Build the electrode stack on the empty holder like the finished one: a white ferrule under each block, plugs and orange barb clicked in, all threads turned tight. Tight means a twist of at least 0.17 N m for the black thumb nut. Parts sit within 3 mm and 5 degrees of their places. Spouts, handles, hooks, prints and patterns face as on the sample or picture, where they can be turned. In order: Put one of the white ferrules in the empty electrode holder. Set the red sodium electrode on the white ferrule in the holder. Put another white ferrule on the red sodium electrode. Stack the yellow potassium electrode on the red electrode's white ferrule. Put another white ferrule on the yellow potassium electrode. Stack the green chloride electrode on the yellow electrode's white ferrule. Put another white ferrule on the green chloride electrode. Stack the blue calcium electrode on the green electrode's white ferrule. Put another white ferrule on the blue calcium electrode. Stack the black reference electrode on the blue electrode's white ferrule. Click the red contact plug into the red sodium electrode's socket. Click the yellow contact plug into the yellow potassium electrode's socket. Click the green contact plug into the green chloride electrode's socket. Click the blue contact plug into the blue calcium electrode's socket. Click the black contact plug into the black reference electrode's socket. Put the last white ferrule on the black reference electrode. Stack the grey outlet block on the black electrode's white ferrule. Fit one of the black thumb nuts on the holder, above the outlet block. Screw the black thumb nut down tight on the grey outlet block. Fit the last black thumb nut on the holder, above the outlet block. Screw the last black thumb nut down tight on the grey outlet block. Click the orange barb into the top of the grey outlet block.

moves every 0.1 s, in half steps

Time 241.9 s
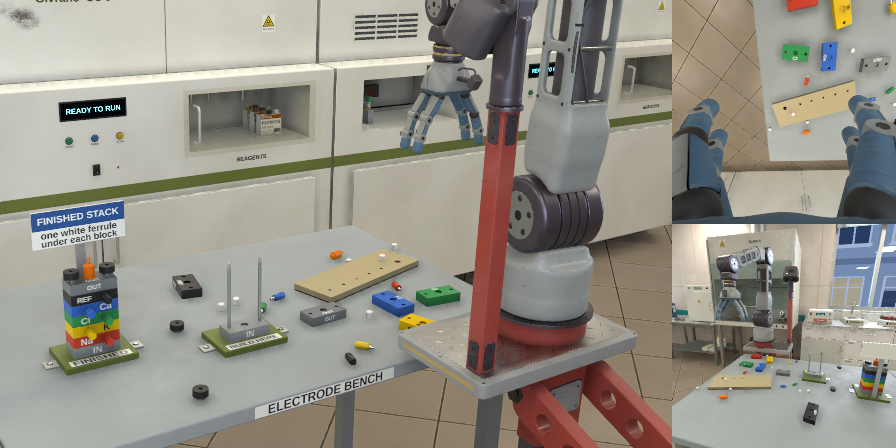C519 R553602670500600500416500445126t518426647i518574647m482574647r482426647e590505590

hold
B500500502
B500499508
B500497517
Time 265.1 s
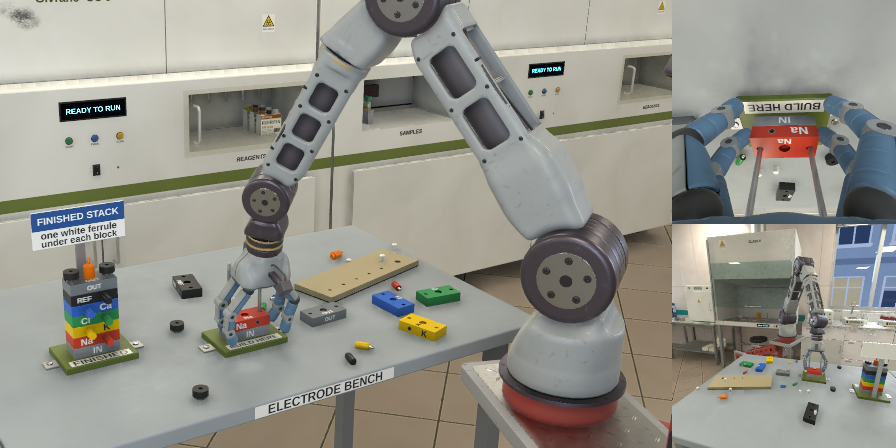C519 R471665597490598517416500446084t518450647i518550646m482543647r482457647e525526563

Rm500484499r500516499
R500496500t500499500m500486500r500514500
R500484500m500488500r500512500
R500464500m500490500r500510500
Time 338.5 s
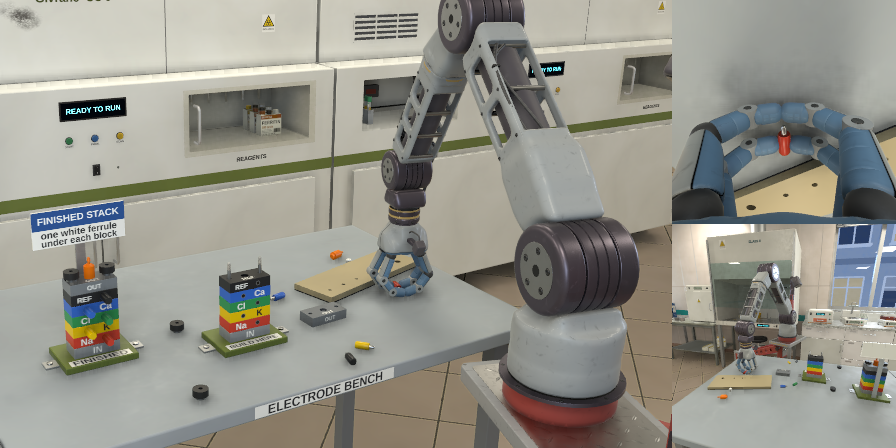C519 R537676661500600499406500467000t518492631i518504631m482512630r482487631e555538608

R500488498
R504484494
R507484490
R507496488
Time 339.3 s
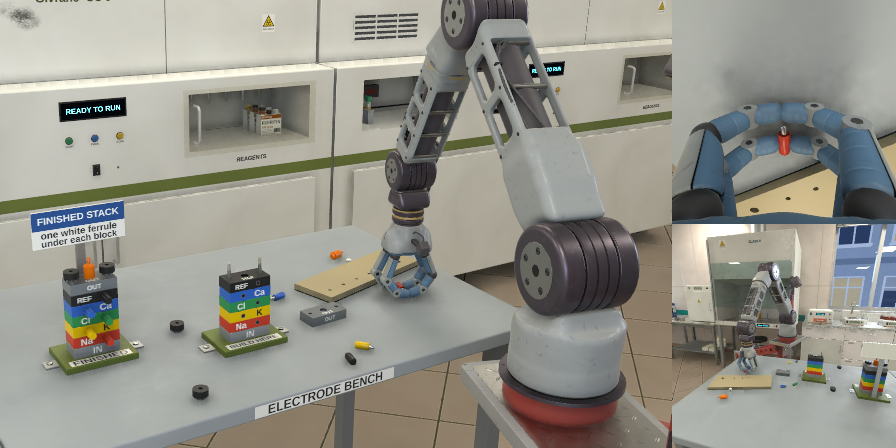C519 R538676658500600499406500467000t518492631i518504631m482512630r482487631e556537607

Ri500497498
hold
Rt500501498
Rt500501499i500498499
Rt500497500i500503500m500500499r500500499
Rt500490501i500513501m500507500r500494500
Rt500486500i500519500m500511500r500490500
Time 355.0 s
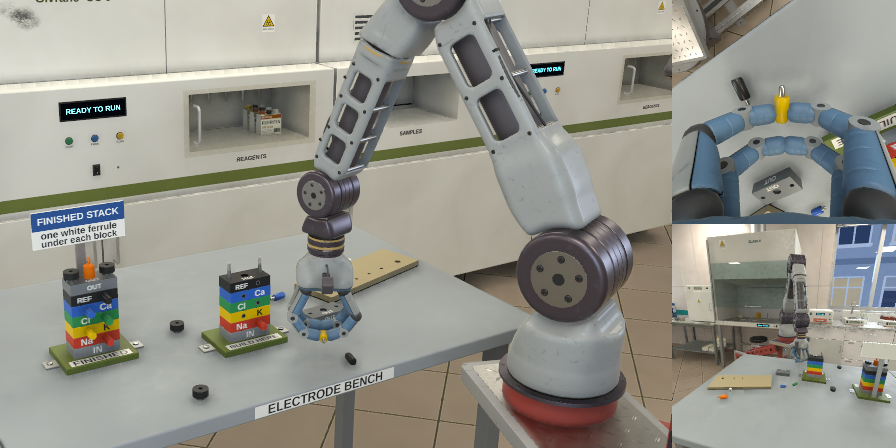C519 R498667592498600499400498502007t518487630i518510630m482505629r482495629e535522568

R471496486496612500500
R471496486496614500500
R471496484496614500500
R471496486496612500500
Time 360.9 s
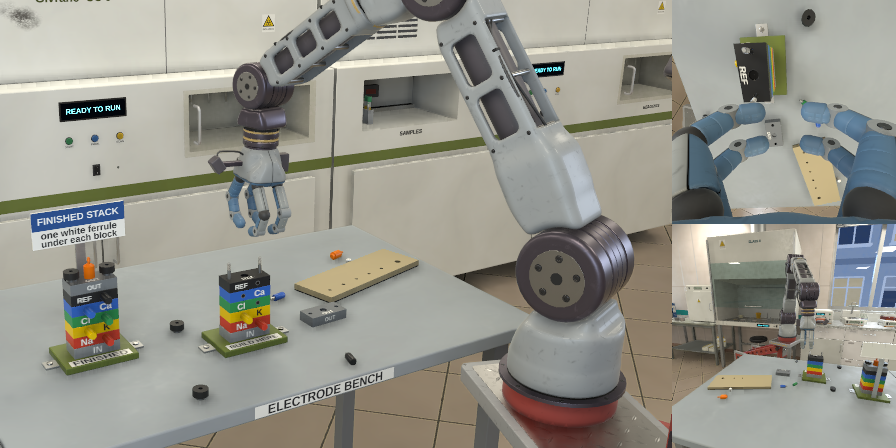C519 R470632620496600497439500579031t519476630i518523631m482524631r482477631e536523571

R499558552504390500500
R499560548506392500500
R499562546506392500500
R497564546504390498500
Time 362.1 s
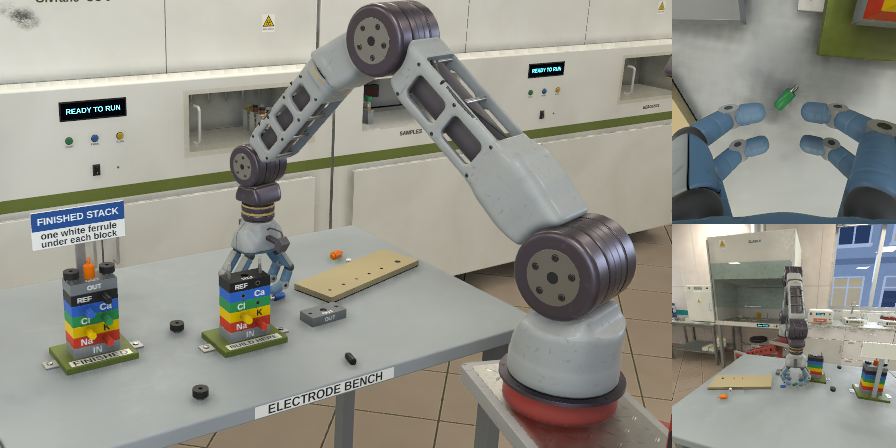C519 R469669639500600500422500438031t519476630i518523631m482524631r482477631e521545592

hold
hold
R502514500t500504500i500497500m500496500r500504500
R502526500t500505500i500495500m500495500r500505500
R502530500i500495500m500495500r500505500
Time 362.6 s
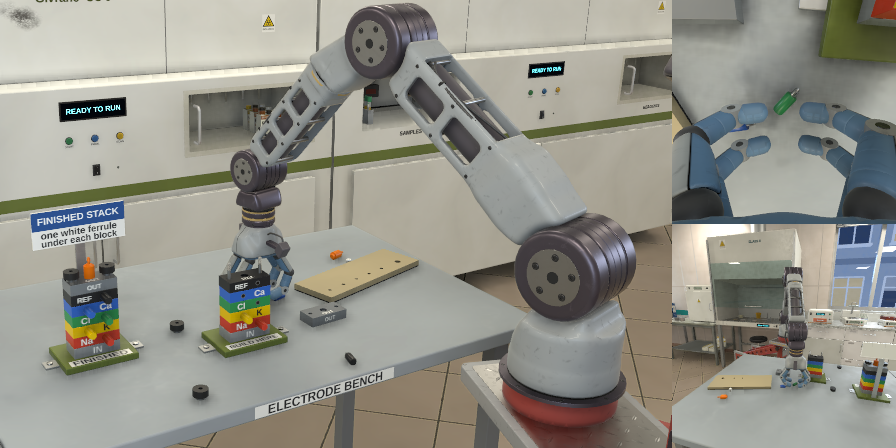C519 R469671639500600500422500438028t519478630i518522631m482522631r482478631e520546592

R500522500t500503500i500495500m500495500r500505500
R500516500i500495500m500495500r500505500
R500512500t500502500i500495500m500495500r500505500
Rt500503500i500495500m500495500r500505500
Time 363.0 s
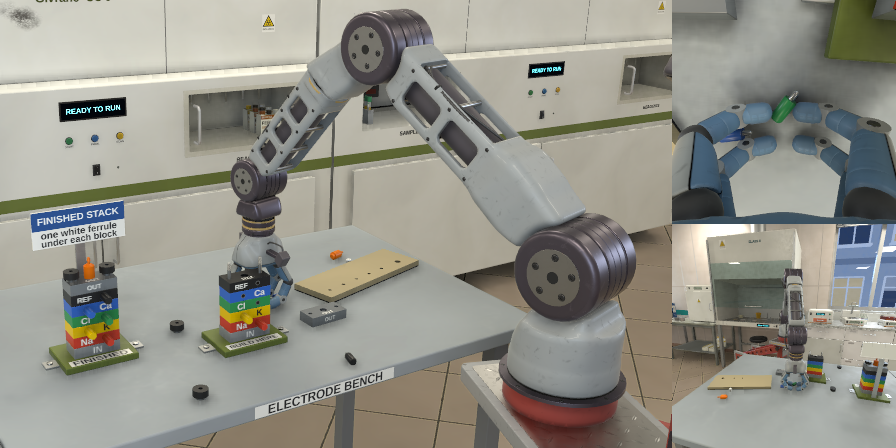C519 R469676639500600500422500438017t519482630i518515631m482515631r482485631e519548593

Rt500504500i500495500m500495500r500505500
Rt500504500i500495500m500495500r500505500
Rt500499500i500499500m500495500r500505500
Rm500495500r500505500
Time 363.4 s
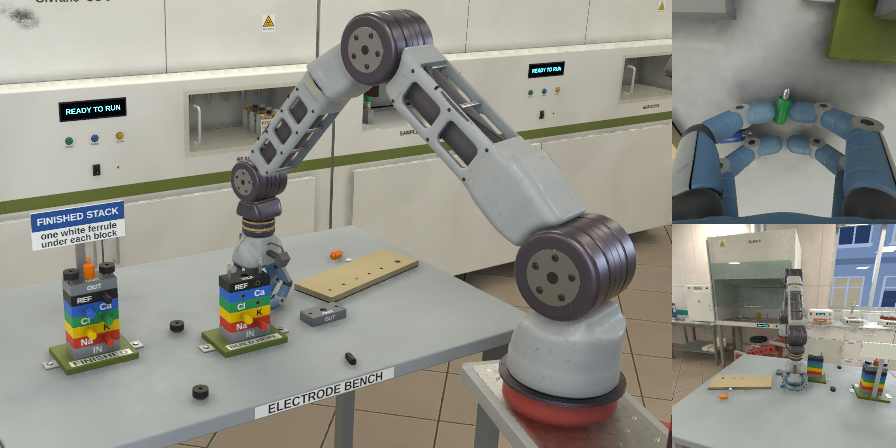C519 R469676639500600500422500438011t519485631i518512631m482509631r482491631e519548593

Ri500501500m500495500r500505500
Rt500506498i500493497m500495497r500505497
Rt500511495i500485492m500488492r500512492
Rt499514492i500480487m500483487r500517487
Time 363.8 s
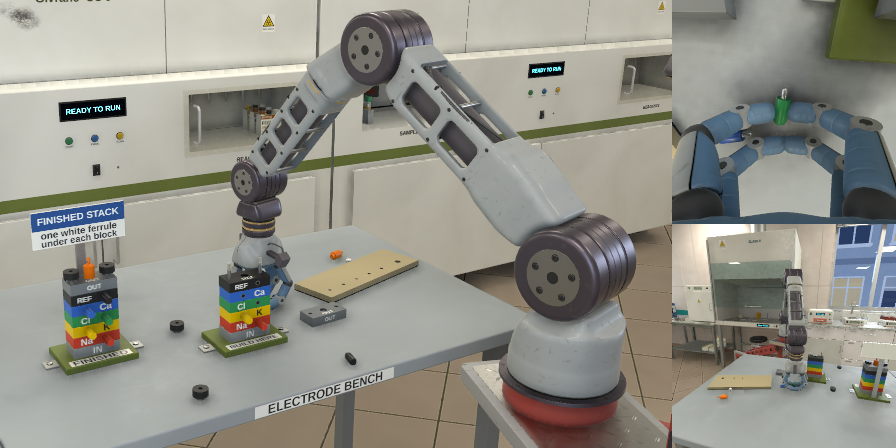C519 R469676639500600500422500438008t519486630i518510630m482506630r482494630e519548593

Rt499512493i500482489m500484489
Rt500513493i500482489
R500498500
R500490500
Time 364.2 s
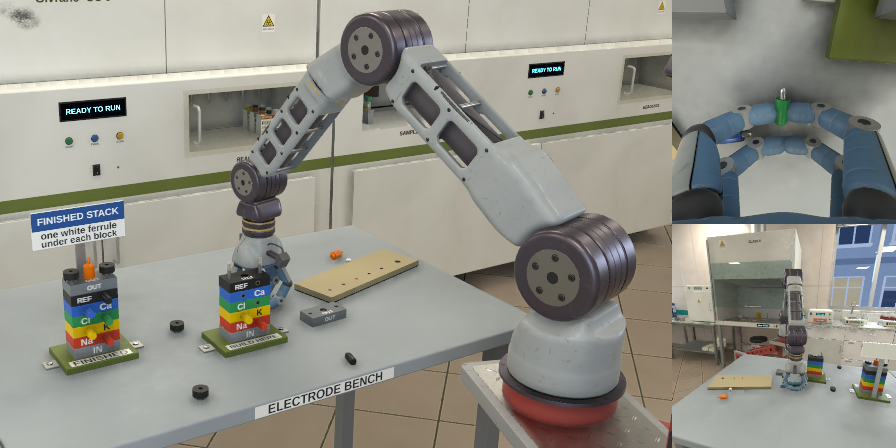C519 R469676639500600500422500438007t519487630i518510630m482506630r482494630e519548593

R502478496500502500500
R507462482500512500500
R514452467500530498500
R531454458500562500500
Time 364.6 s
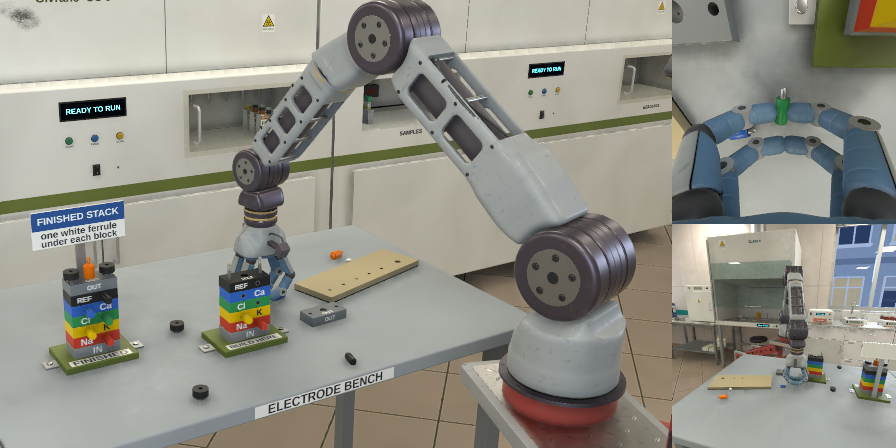C519 R471669636500600500416500446007t519487630i518510630m482506630r482494630e521543590

R547466453500592500500
R565476454498606500500
R573484452498610500500
R577488452500612500500
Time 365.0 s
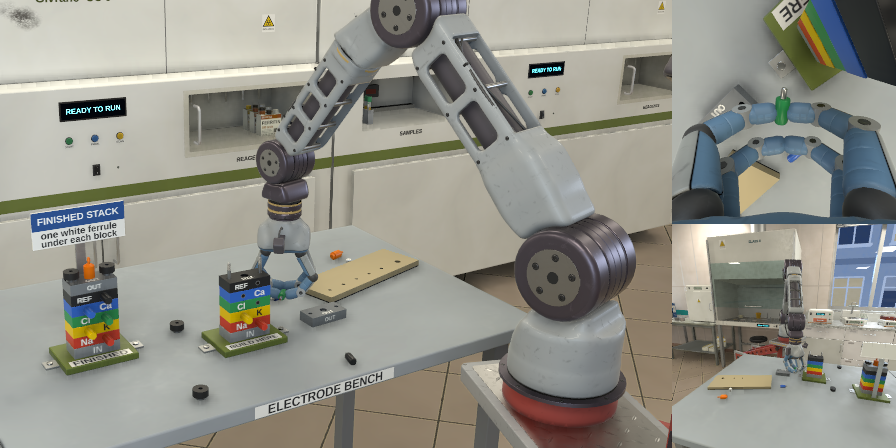C519 R483663626500600500401500515007t519487630i518510630m482506630r482494630e530532583

R571490450500612500500
R555494447498610500500
R536496442498610500500
R512496437498610498500
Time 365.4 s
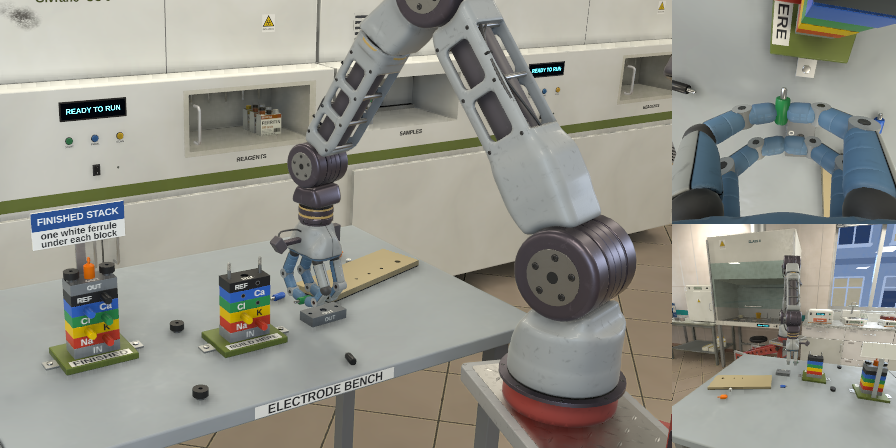C519 R495662616499600500434500575007t519487630i518510630m482506630r482494630e537524577

R494496434498610498500
R476496432500610500500
R464496432500608500500
R460496431498606500500
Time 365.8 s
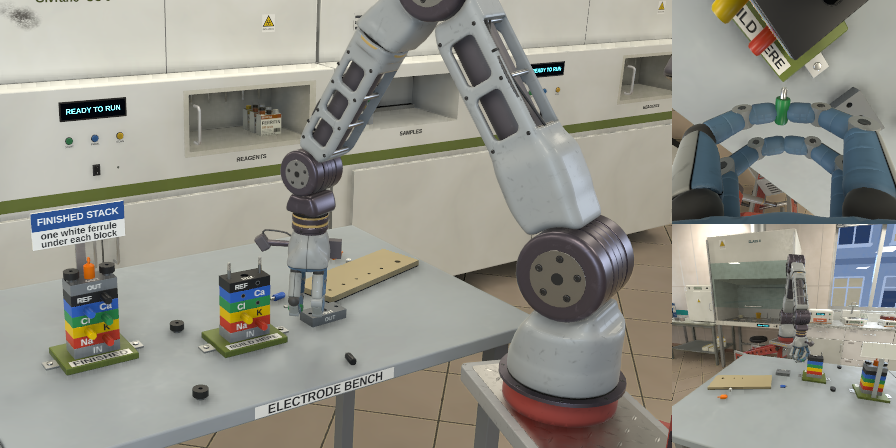C519 R492661600500600500517500599007t519487630i518510630m482506630r482494630e535522569

R464496432498606500500
R472494430500600500500
R482492431500590500500
R480492461500560500500
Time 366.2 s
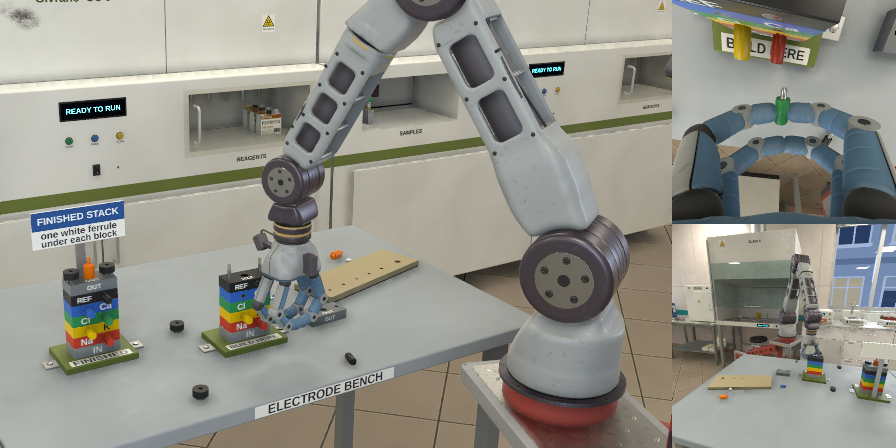C519 R486660586500600500577500564007t519487630i518510630m482506630r482494630e533520561

R472496502500526500500
R470498526
R478500529
R487500519
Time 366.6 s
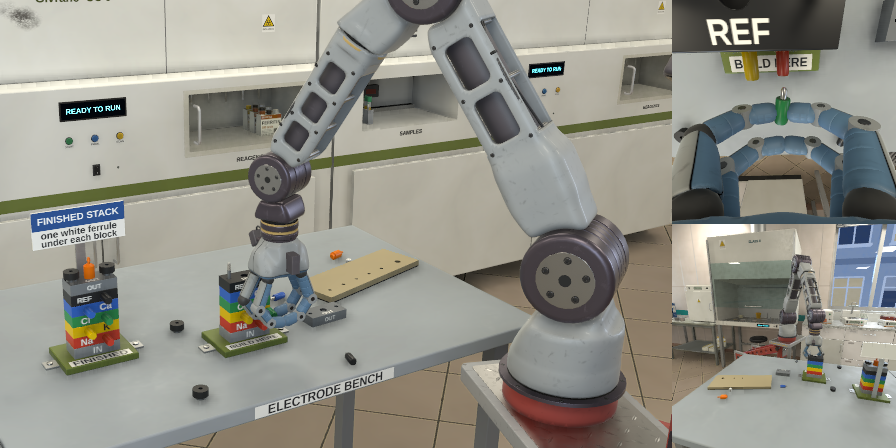C519 R480659588500600500584500554007t519487630i518510630m482506630r482494630e531522562

R496500508500500502500
hold
R500500500
hold
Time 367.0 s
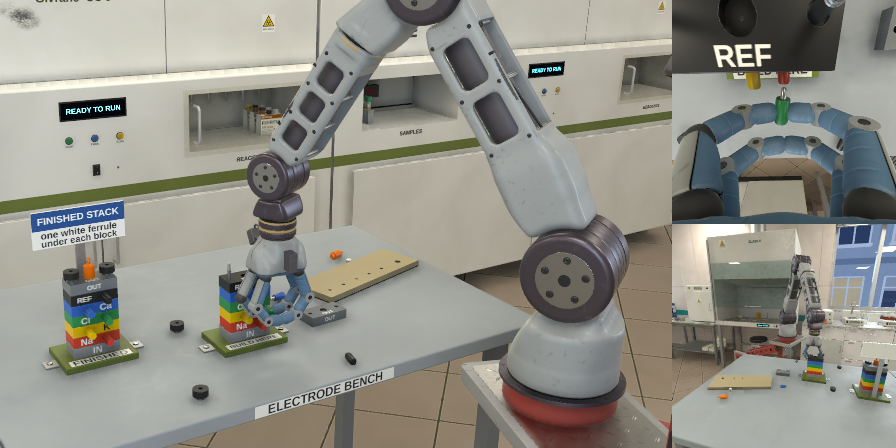C519 R480659589499600500584500554007t519487630i518510630m482506630r482494630e531522563

hold
R493500514502494500500t500514491i500479486m500481486r500519486
R486498527502490502500t500517488i500475482m500477481r500523481
R484500529t500518487i500474481m500476480r500524480
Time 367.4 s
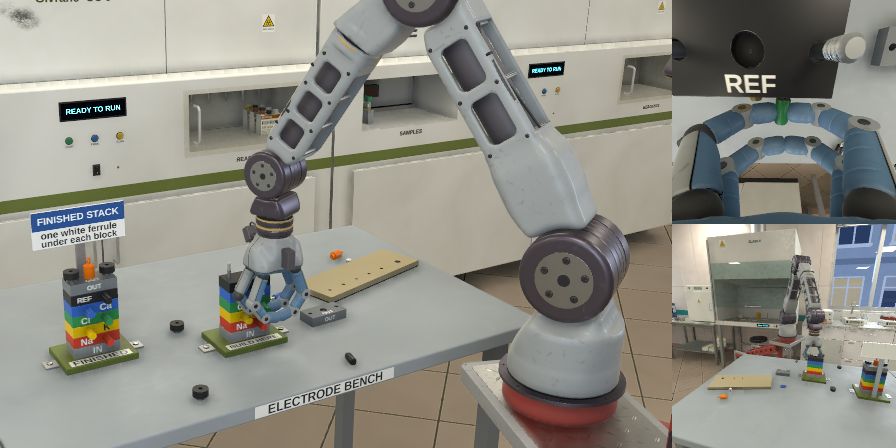C519 R478659593499600501582501558006t519488630i518510630m482506630r482494630e530523564

R489500523i500473481m500475480r500525480
R491502519t499518488m500476481
R491500519502500500500
R491500517
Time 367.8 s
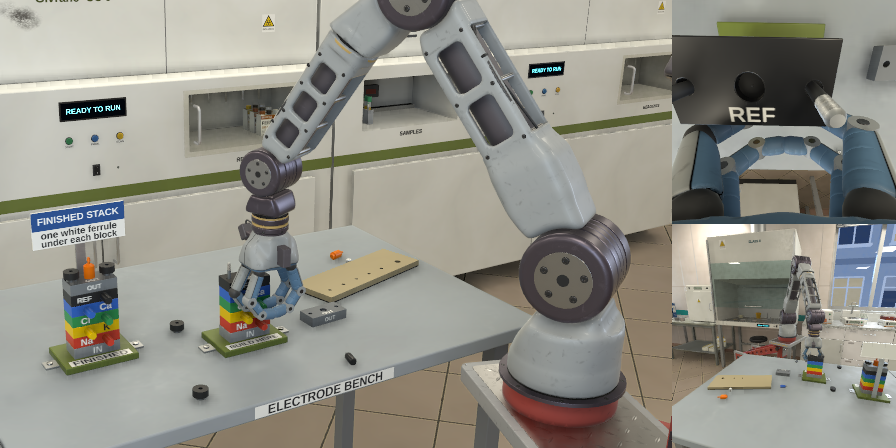C519 R476659596499600501581500558006t519488630i518509630m482505629r482495629e529524566

R493498514
R493498512
R493500510
R498500502
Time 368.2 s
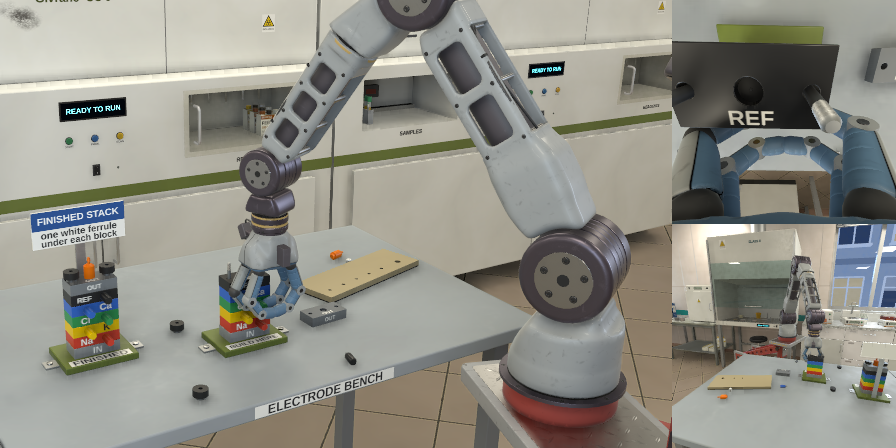C519 R476659596499600502581500558006t519488630i518509630m482505629r482495629e529525566

R502500496
R502500496
hold
hold
Rt500510494i500485491m500487491r500514491
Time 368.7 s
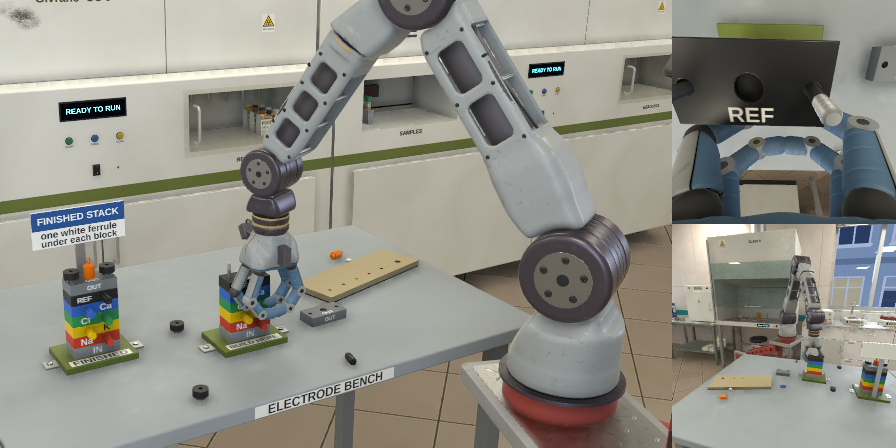C519 R476659596499600502581500558006t519488630i518509630m482505629r482495629e529524565

R502500500500500498500t499500500i500499500m500499500r500501500
Rt500499500i500499500m500500501r500500501
Ri500500499m500501500r500499500
Rt500500499i500500499
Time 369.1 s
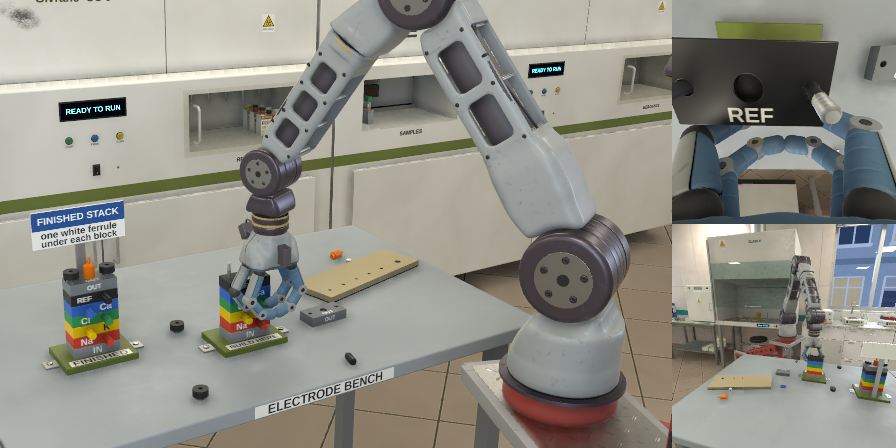C519 R477659596500600502581499558010t519485631i518511631m482507630r482493631e529524565

Rt500500499i500501500m500500499r500500499
Rt500496499i500504499m500504499r500496499
R498498500t500491501i500509500m500511500r500489500
R498488500t500488500i500512499m500514500r500486500
R500472502t500493500i500509500m500512501r500488501
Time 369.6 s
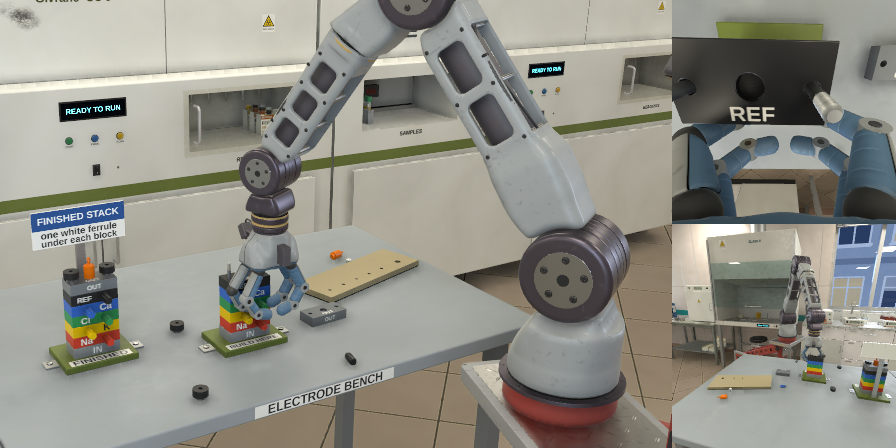C519 R476658596500600502581499558026t519477631i518519630m482516630r482484630e529524565

R502444506t500499500
R501418512500498500500t500502500r500496500
R502402528500486500500m500502500r500498500
R505402548500470500500t500501500
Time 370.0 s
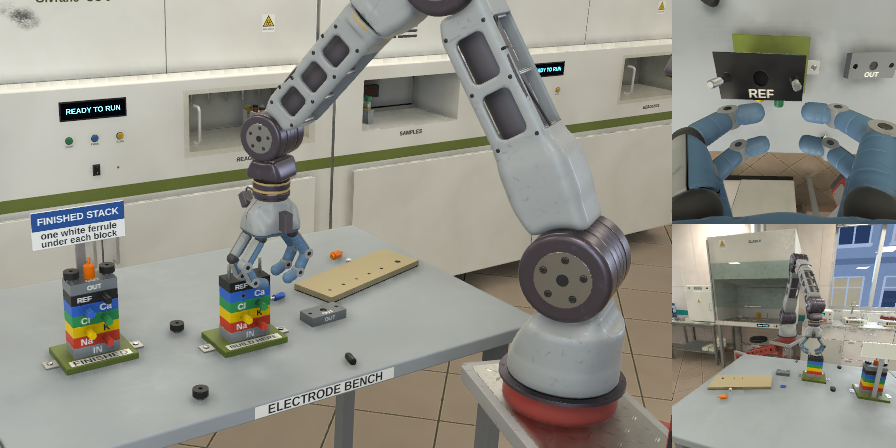C519 R477643599499600502579499561032t519476630i518524630m482523630r482477630e538518562

R510428575500444500500
R512466597500422498500
R511508611498408498500
R513536613500400498500
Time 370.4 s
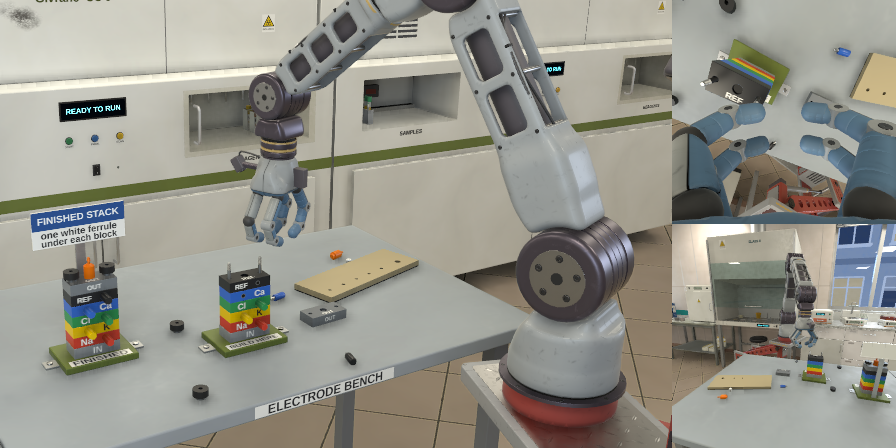C519 R479634617499600501539500592032t519476630i518524630m482524630r482477630e540519569

R513556613500396500500
R513568611502394500500
R512584605502392498500
R512594597502392498500
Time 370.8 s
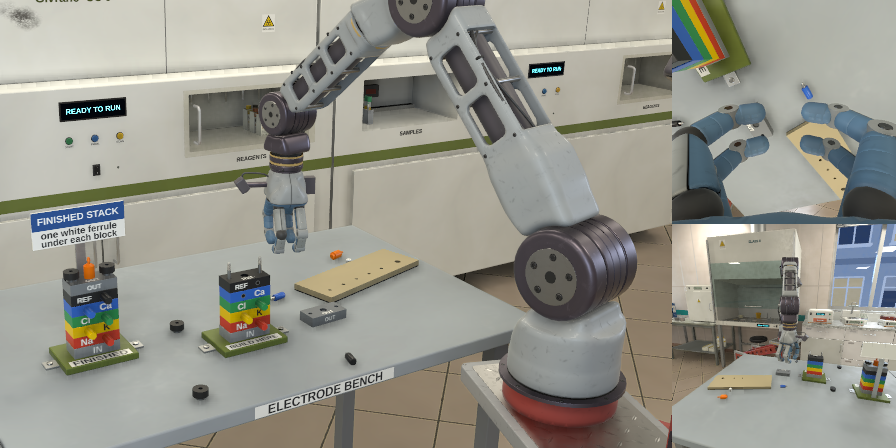C519 R481648641499600500465500594032t519476630i518524630m482524630r482477630e534531586

R510596575502414500500
R505590550502448500500
R501570524502476500500
R501548510
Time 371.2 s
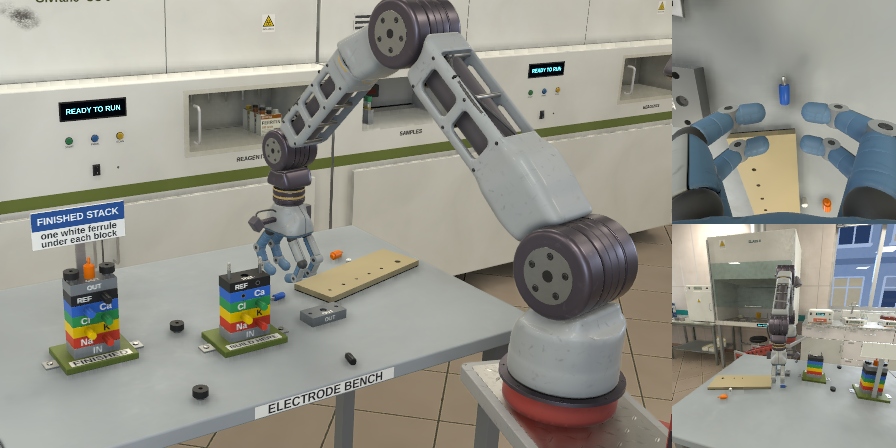C519 R482667652500600500428500570032t519476630i518524630m482524630r482477630e529544598

R500522502
R500510500
R500502498
hold
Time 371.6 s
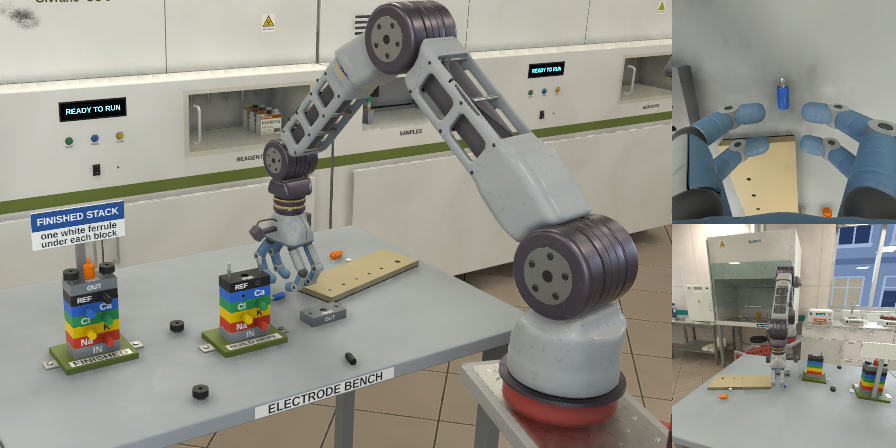C519 R482670653500600500428500570032t519476630i518524630m482524630r482477630e528545599

hold
hold
R500512500t500503500i500498500m500498500r500502500
R500526500500500498500t500505500i500495500m500495500r500505500
R500530500t500505500
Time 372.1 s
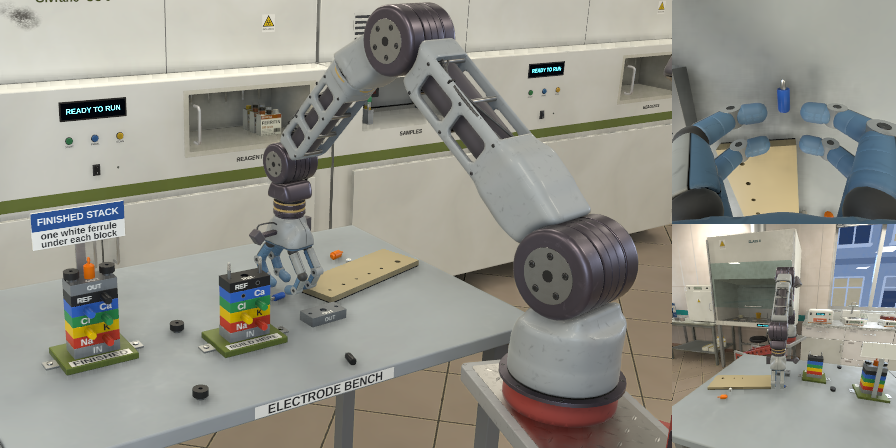C519 R482672653500600500428500570027t519479630i518522630m482522630r482478630e527547600

R498522500i500495500m500495500r500505500
R500516500t500502500i500495500m500495500r500505500
R500512500t500502500i500495500m500495500r500505500
Rt500503500i500495500m500495500r500505500
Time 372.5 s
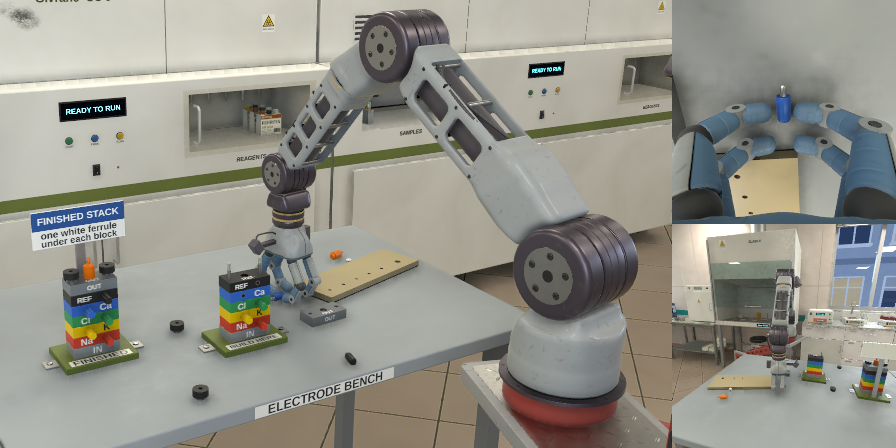C519 R482676653501600500428500570018t519482630i518516630m482516630r482484630e526549601

Rt500503500i500495500m500495500r500505500
Rt500503500i500496500m500495500r500505500
Rt500504500i500495500m500495500r500505500
Rt500499500i500500501m500495500r500505500
